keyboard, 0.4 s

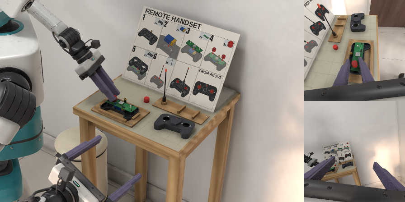R -58 807 963, 58 7 81, 73 38 -56, 128. L -101 997 1554, 61 77 -21, -32 0 -95, 29. Base. Camera 1051, 2 55 84, 100 -4 0

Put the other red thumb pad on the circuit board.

L> d15 r23 w11 q3 l1 z13
